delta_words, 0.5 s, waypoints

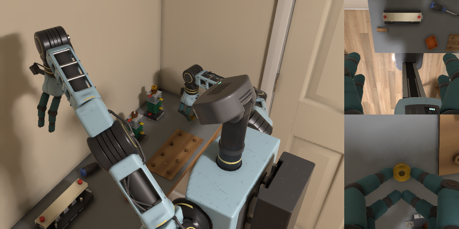R 116 1258 1508, -2 100 3, -65 0 -76, 20, tips 19 -18 130, 19 19 131, -19 7 127, -19 -8 127. L -274 787 942, 0 100 0, 51 0 86, 112, tips 19 66 131, 19 -66 131, -19 -66 131, -19 66 131. Base. Camera 1302, 2 64 77, 100 -3 0

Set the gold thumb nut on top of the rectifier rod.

R left 99 up 80 near 79 ccw 39 close 15t500508497i500486495m500500499r500501499 L right 0 tipaway 0 B500500500
